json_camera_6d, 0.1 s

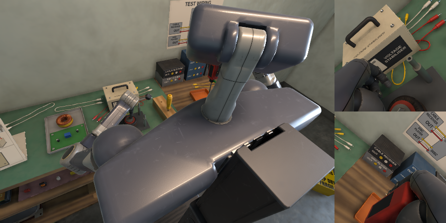R 241 -215 862, -8 68 73, -49 -66 57, 36, tips 16 13 124, 20 64 127, 3 64 126, -13 57 122, -28 56 109. L -219 8 944, -7 68 73, 44 68 -59, 31, tips 15 -15 124, 15 -79 125, 6 -44 74, -10 -40 66, -22 -39 59. Base. Camera 789, 8 -68 -73
{"right": {"position": [0.241, -0.215, 0.862], "rotation": [-0.871, 0.312, -0.380, -0.486, -0.665, 0.568], "gripper": 0.036, "thumb": [0.016, 0.013, 0.124], "index": [0.020, 0.064, 0.127], "middle": [0.003, 0.064, 0.126], "ring": [-0.013, 0.057, 0.122], "little": [-0.028, 0.056, 0.109]}, "left": {"position": [-0.219, 0.008, 0.944], "rotation": [0.897, -0.277, 0.346, 0.437, 0.682, -0.586], "gripper": 0.031, "thumb": [0.015, -0.015, 0.124], "index": [0.015, -0.079, 0.125], "middle": [0.006, -0.044, 0.074], "ring": [-0.010, -0.040, 0.066], "little": [-0.022, -0.039, 0.059]}, "base": [0.000, 0.000, 0.000]}

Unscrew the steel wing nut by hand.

{"right": {"position": [0.241, -0.215, 0.862], "rotation": [-0.871, 0.312, -0.379, -0.486, -0.664, 0.568], "gripper": 0.021, "thumb": [0.018, 0.049, 0.114], "index": [0.020, 0.041, 0.118], "middle": [0.004, 0.051, 0.120], "ring": [-0.013, 0.057, 0.122], "little": [-0.028, 0.056, 0.109]}, "left": {"position": [-0.219, 0.008, 0.944], "rotation": [0.897, -0.277, 0.346, 0.437, 0.682, -0.586], "gripper": 0.030, "thumb": [0.015, -0.015, 0.124], "index": [0.015, -0.079, 0.125], "middle": [0.006, -0.044, 0.074], "ring": [-0.010, -0.040, 0.066], "little": [-0.021, -0.039, 0.060]}, "base": [0.000, 0.000, 0.000]}
